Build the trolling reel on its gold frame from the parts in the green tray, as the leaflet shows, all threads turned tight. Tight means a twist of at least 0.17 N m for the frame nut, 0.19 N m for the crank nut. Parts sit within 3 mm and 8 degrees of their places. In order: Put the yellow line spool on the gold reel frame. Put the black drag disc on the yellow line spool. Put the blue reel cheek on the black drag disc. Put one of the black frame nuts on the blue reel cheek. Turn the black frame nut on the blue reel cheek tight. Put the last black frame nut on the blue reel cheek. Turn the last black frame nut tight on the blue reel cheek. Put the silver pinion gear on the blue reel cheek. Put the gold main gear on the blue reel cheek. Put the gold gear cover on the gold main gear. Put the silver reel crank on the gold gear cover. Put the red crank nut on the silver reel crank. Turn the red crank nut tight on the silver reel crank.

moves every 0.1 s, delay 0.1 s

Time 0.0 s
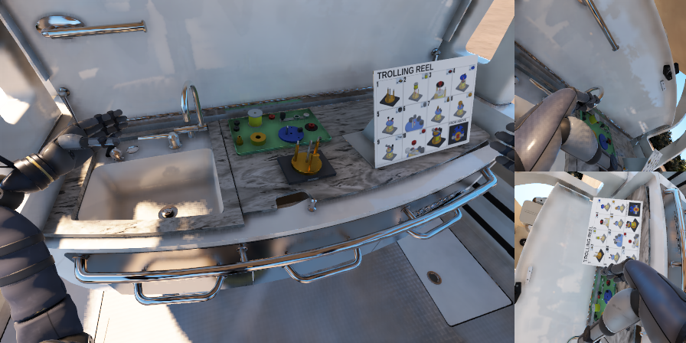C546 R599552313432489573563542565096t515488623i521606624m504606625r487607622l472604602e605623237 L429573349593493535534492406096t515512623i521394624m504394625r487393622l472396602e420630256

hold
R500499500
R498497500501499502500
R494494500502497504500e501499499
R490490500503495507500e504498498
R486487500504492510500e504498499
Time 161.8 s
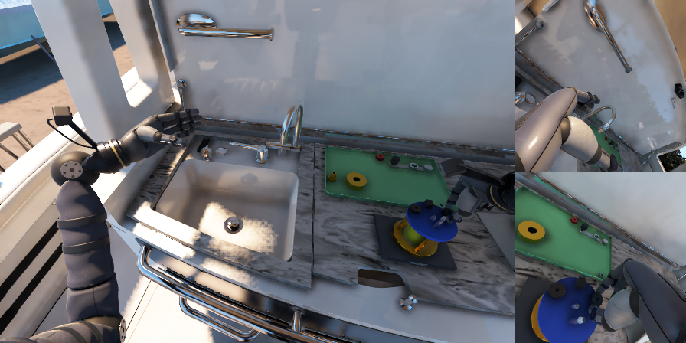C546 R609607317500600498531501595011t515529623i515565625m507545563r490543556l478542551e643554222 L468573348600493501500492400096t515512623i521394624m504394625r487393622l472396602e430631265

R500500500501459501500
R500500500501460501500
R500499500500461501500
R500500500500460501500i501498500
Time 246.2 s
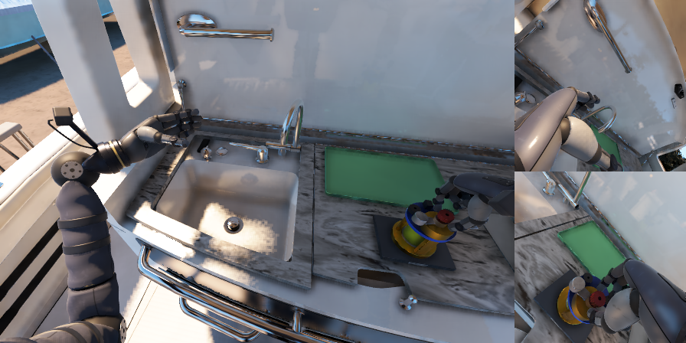C546 R599600310501600500483500598017t515525624i516570625m506543573r490540565l478540558e642555217 L468573349600493501500492400096t515512623i521394624m504394625r487393622l472396602e430631265

R500499501500458501500
R500500501500458501500l501499501
R500500500500456500500
R500500500501453500500
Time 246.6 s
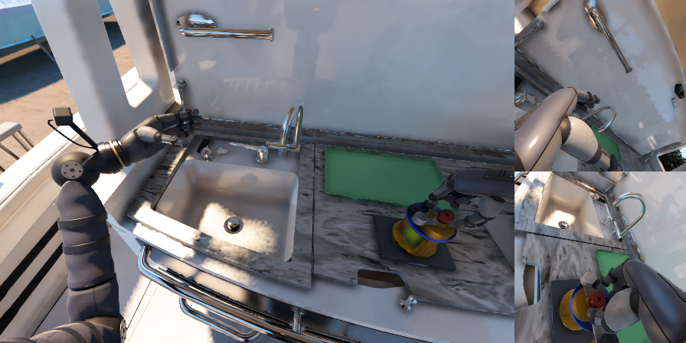C546 R599599310500600500427500568017t515524624i516570625m506543574r490540566l479539560e642554219 L468573349600493501501492400096t515512623i521394624m504394625r487393622l472396602e430631265

R500499500501451500500e497487537
R499499500500451500500t500503500i500498500
R499499500500461500500t500504500i500497500
R499501500499473500500
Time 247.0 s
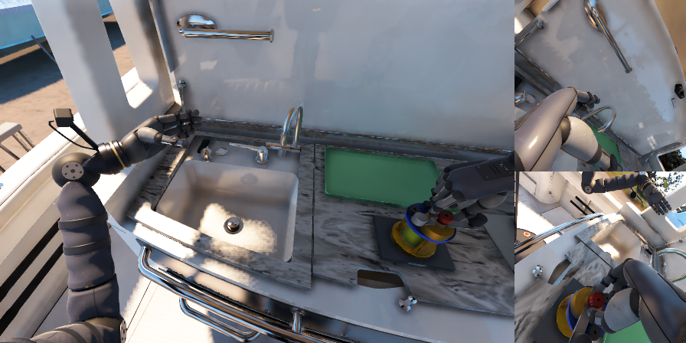C546 R599600310500600501400500497015t515526624i516569625m506543574r490540566l479539560e641550238 L468574349600493501501492400096t515512623i521394624m504394625r487393622l472396602e430631265

R500500500500486500500t499498500i499497500
Ri499497500
Ri500496500
Rt500499500i500496500
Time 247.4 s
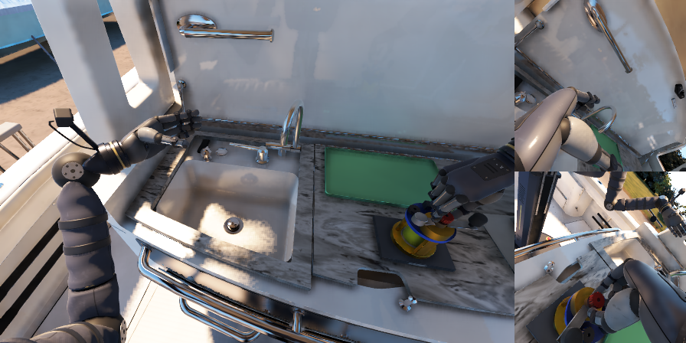C546 R599600310499600501401499485015t515525624i515566625m506543574r490540566l479539560e640549241 L468574349600493501501492400096t515512623i521394624m504394625r487393622l472396602e430631265

Ri500496500
Ri500499500
Rt501504500i501496499r500500499l500500499
Rt501509498i501492497m500500498r500500497l500500498
Rt501514497i502487496m500500497l501500497
Rm500500497r500500497
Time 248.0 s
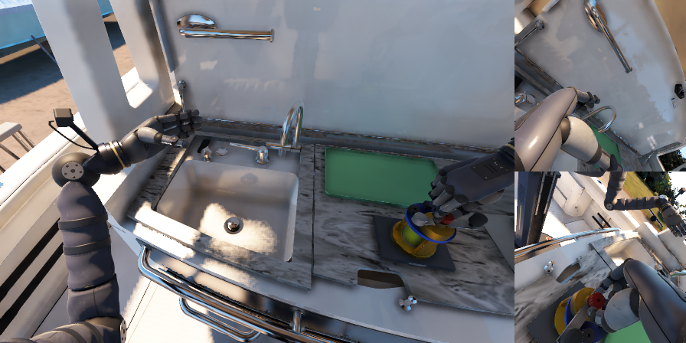C546 R599600310499600501401500485011t515527624i515563625m506543572r490540564l479539558e640549241 L468574349600493501501492400096t515512623i521394624m504394625r487393622l472396602e430631265

Ri502487496m500500497r500500497l501500497
R500500500500505499500t501512497m500500497r500500497
R500500500500515500500m500500497r500500497l500500498
R501500500500528500500m500500497r500500497l500500498
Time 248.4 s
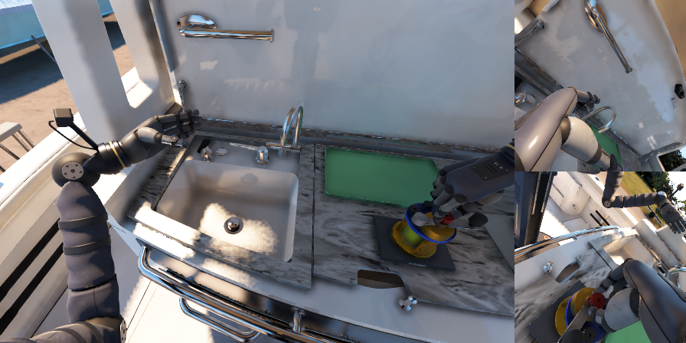C546 R599600310500600501400500491011t515527624i516562625m506543569r490540561l480539555e641549241 L468574349600493501501492400096t515512623i521394624m504394625r487393622l472396602e430631265

R501500500500542500500
R501500500500550500500t503510498i501488497m500500497r500501498l500501498
R501500499501550500500t504512497i502487496m500500497
R501500499501548500500r499501498
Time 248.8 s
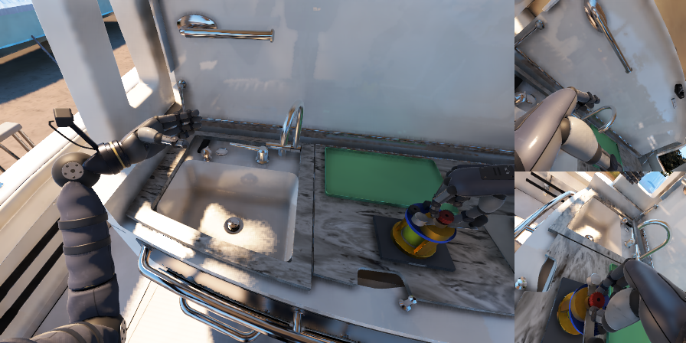C546 R599600310501600500420500560010t514528624i515563625m506543565r491540558l479540552e643554223 L468574349600493501500492400096t515512623i521394624m504394625r487393622l472396602e430631265

R501500499500545501500t503511497m500501498r499501499l500501499
R500500499500543501500e499507485
R500500499500542500500
R501500499500542500500m500501500r500502499l500501499
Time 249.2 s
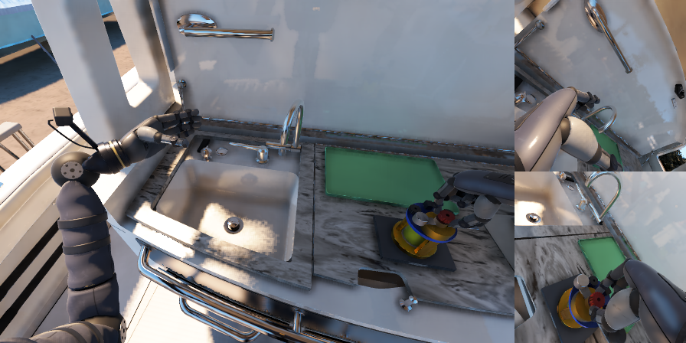C546 R599599310499600500467500595010t514529624i516563625m506544563r490541557l478541552e642555216 L468573349600493501501492400096t515512623i521394624m504394625r487393622l472396602e430630265

R500500499500543499500
R500500499500545499500e500491525
R500500499500547500500e500485537 Le501499498
R500500499500549500500
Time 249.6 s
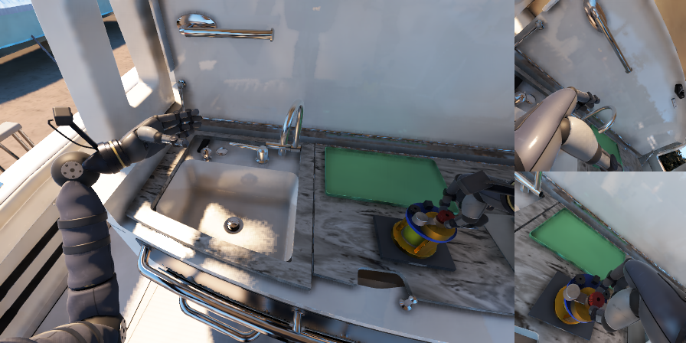C546 R599600310499600500533500594010t515529624i516563625m506545563r490543556l478542551e643554221 L468574349600493501501492400096t515512623i521394624m504394625r487393622l472396602e430631265

R500500499499552499500e492479558
R499500499499553499500
R499500499499553499500e482483558
R499500499499553500500e478478551
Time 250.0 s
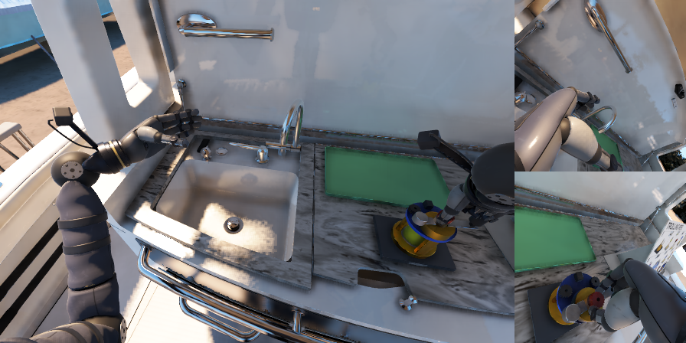C546 R599600310499600502594501534011t515529624i516563625m506545563r490543556l478542551e638544249 L468573349600493501501492400096t515512623i521394624m504394625r487393622l472396602e430631265

R499500499498552500500e476468542
R499499499498547499500e477469532
R499499499499539499500t502508498i501490497e481476522
R499499499499525500500t500503499i500497499
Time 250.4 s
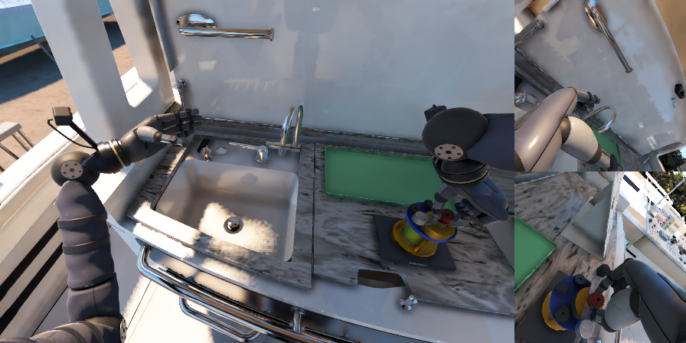C546 R599599310500600501596500471011t515528624i516563625m506545563r490543556l478542551e630534261 L468573349600493501501492400096t515512623i521394624m504394625r487393622l472396602e430631265

R500499499499511500500t500499500i500501500
R500500499500496500500t500498500i500502500
R500500500500482500500t500497500i500503500
R500499500500465500500t500498500
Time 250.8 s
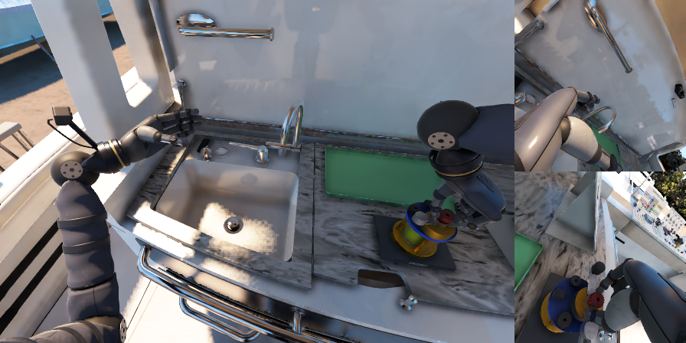C546 R599599310500600501593500463014t515526624i516565625m506545563r490543556l478542551e628532264 L468573349600493501501492400096t515512623i521394624m504394625r487393622l472396602e430631265

R500499500500452500500t500499500e515502472
R500500499500447500500t500501500i500502500m500500501r500500501l500500501
R500500499500447500500t500501500m500499505r500497503l500499504
R500500500501447500500t500500501m500500506r500498506l500499503
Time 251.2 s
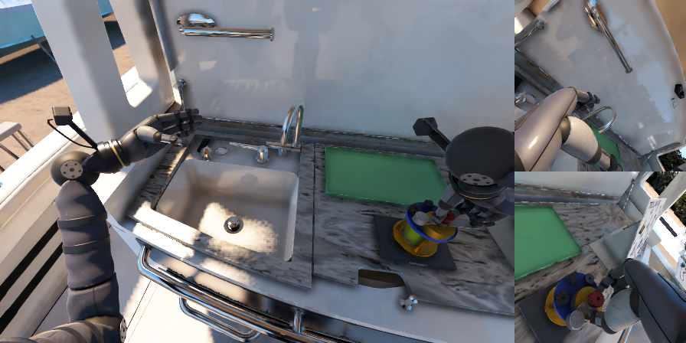C546 R599599310499600500594501534016t515525624i516567625m506545564r490543557l478542551e634534253 L468573349600493501500492400096t515512623i521394624m504394625r487393622l472396602e430631265

R500500501501446500500i499501500m500500506r500499504l501498505
R500500500501448500500m500500503r500500503l500500503
R500500500501450500500m500500502r500500502l500500503
R500500500501453500500m500500502r500500502l500500502
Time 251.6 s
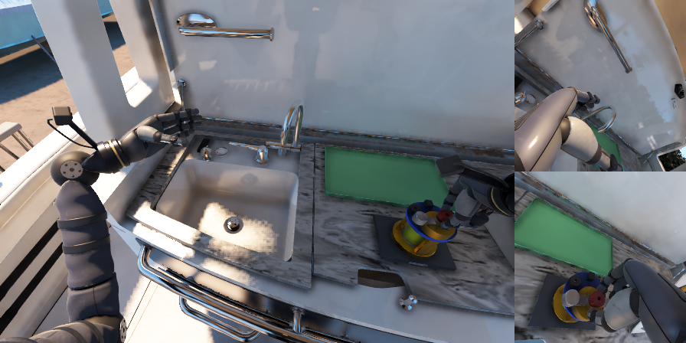C546 R599599310500600500541500591017t514525625i515569625m507544570r490541562l478540556e642547229 L468573349600493501500492400096t515512623i521394624m504394625r487393622l472396602e430631265

R501500500500456500500r500500502
R501500501500457501500m500500502r500500502l501500501
R500501501500457501500m500500502r500500502l501500501
R500500500500457501500
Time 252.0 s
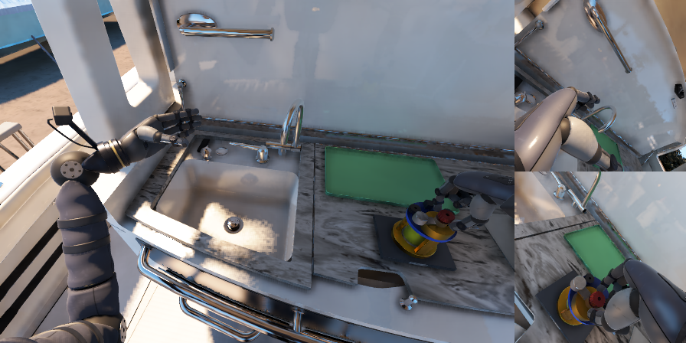C546 R599599310501600500466500594017t514525625i515569625m507544572r490541565l479540559e642556216 L468573349600493501501492400096t515512623i521394624m504394625r487393622l472396602e430631265

R500499500500457501500l500499501
R500500501500456501500m500499501
R500500501500453500500
R500500500500449500500r500500501
